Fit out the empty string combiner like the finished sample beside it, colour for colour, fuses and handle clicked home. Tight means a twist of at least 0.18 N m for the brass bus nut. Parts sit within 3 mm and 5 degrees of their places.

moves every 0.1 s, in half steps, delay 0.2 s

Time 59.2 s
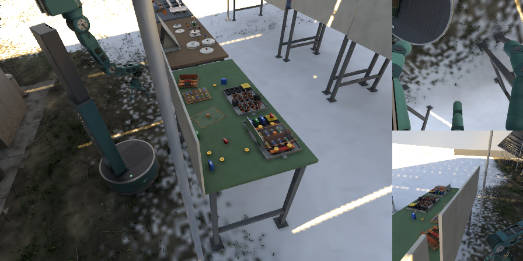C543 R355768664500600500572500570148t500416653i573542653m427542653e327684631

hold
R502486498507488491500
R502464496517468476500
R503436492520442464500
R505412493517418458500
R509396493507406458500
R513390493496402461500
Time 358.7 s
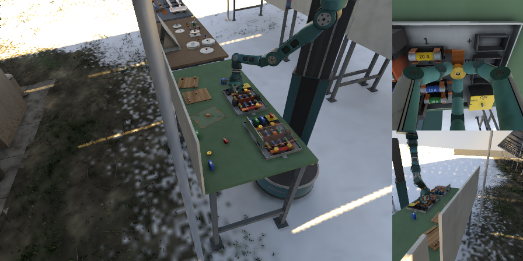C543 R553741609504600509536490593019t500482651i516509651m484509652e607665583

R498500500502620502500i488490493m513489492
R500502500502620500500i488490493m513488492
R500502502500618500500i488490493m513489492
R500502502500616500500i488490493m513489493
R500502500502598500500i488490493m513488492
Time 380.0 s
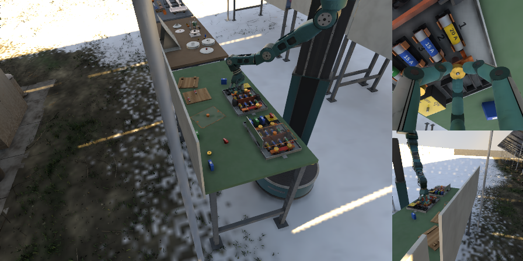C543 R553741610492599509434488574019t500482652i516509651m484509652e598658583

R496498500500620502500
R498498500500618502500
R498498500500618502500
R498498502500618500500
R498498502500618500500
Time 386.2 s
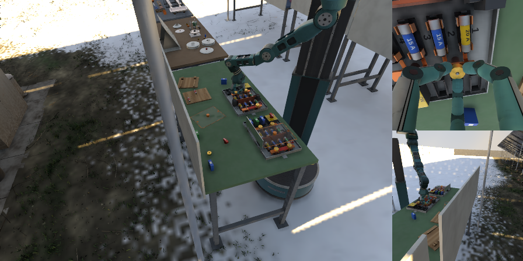C543 R553742610489599507413487547020t500481651i516509651m484509652e596657582

R498498500498618502500
R498498500498620502500
R496498500500620502500
R496498500500620502500
R498498500500618502500
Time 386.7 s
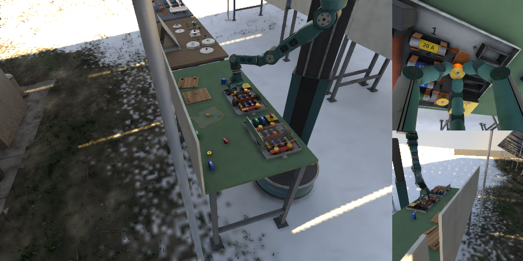C543 R553742610500599513499487599020t500481651i516509651m484509652e604664583

R498498500500618502500
R498498502500618500500
R498498502500618500500
R500498502502618500500
R500498500502616500500
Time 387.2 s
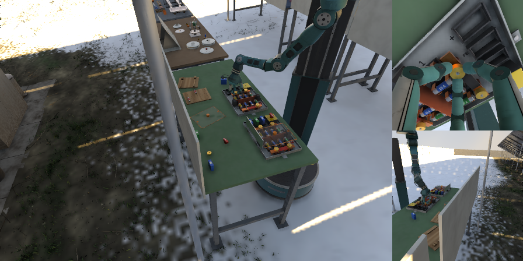C543 R553742610511599506586488549020t500482651i516509651m484509652e615673576

R500498500502604502500
R498498500500564502500
R498496500500526502500
hold
hold
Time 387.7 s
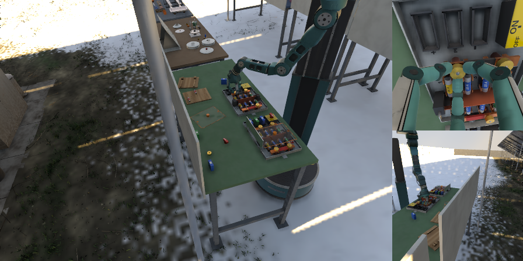C543 R553742610511599496592488463020t500482651i516509651m484509652e619677570

R498492500500484500500t500507497i491495496m510494495
R500488498502464502500t500502499i497499499m503498499
R500488498502432504500t500499500i501500500m499500500
R502496498500406504500t500498500m499501500
R502502498497392506500t500496500i503502500m497502500
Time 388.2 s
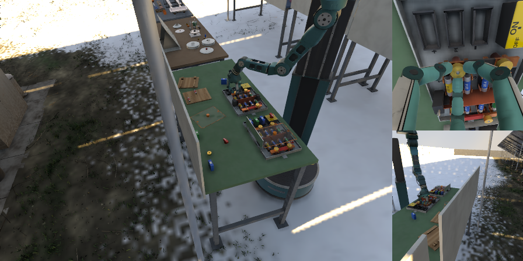C543 R553741610510599497595489472020t500482651i516509652m484509652e619677570

R502504500497392508500t500496500i503502500m497502500
R502504500495390507500t500495501i505503501m494503501
R502506500495390506500t500495501i505503501
R500508502493390505500m496502501
R500508502494398503500
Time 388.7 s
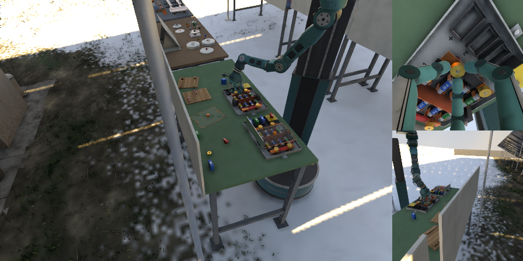C543 R553740610505600503587494549026t500478651i518510651m482510651e616674577

R498504500494434503500
Rm499501500
R502500498500496500500
hold
hold
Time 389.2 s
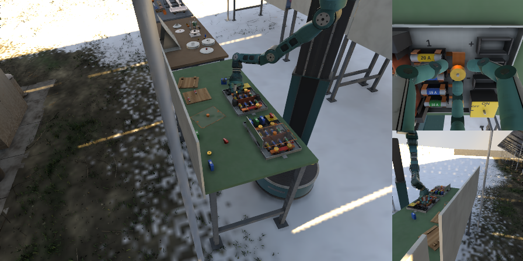C543 R553742609499600500526501597035t500474652i523513652m478513652e606663587

Rt500502500i498499500m503499500
Rt500504500i496498500m504497500
hold
Rt500504500i496498500m505497500
R500500500t500504500i496498500m505497500
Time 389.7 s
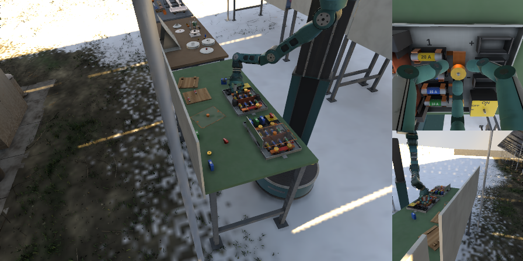C543 R553742609499600500526500597032t500476652i521512652m479512653e606663586

Rt500504500i496498500
Rt500502499i496498498m505497497
Rt500510495i485491491m516491490
Rt500517491i477487485m524486484
Rt500518490i476486484m525485483
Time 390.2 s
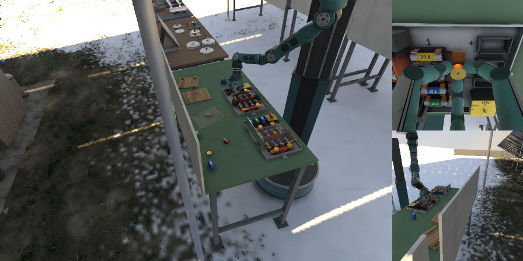C543 R553742610499600500526500597022t500481652i517510653m483510653e606663587

R500498500500508500500t500519490i475485483m527485482
R500498502500548498500m527484481
R500498502500594498500i474485482
R500498502502618500500t500519489
R502498500502624502500i475486483
